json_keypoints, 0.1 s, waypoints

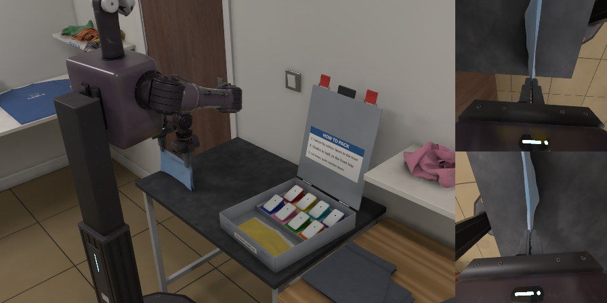R 362 66 124, 0 0 -100, 99 -14 0, 2. L 392 263 125, 0 -1 -100, -99 14 0, 2. Base. Camera -781 -1316 1137, 62 62 -48, 68 -73 -6
{"right": {"points": [361.9, 66.2, 244.2, 351.4, 67.9, 124.2, 373.1, 64.8, 124.2]}, "left": {"points": [391.6, 263.6, 245.1, 380.9, 264.5, 125.1, 402.7, 261.3, 125.1]}, "base": [0.0, 0.0, 0.000]}

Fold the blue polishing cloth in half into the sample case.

{"right": {"points": [361.5, 66.9, 270.3, 350.8, 68.6, 150.3, 373.4, 65.1, 150.4]}, "left": {"points": [392.7, 262.6, 271.6, 381.1, 264.8, 151.7, 403.8, 261.3, 151.6]}, "base": [-0.2, 0.2, 0.000]}
